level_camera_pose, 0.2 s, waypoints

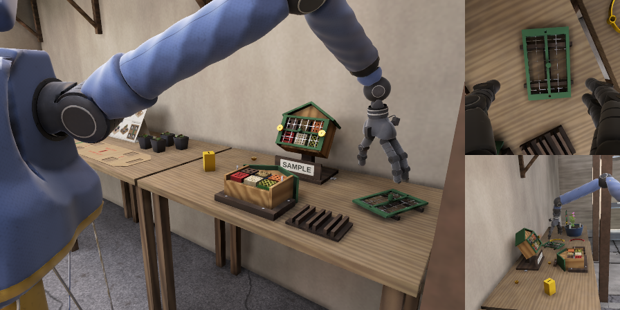R 490 336 971, 19 98 5, 33 -1 -95, 148, tips 0 -86 177, 15 84 178, -15 84 178. Base. Camera 480, 0 28 96, 100 1 0
R622584493519598505533499405148t500500500i500500500m500500500 B500500500

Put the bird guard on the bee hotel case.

R631588493511599503538498407147
